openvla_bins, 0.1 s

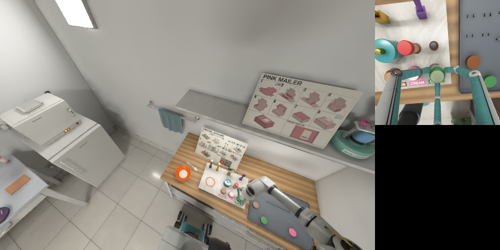R 420 572 973, 3 66 75, 49 64 -58, 38, tips 0 -26 199, 22 13 199, -22 13 199. Base. Camera 1165, -1 -67 -74

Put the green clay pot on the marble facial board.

128 128 128 128 128 128 35 128 128 128 128 128 128 128 128 128 128 128 128
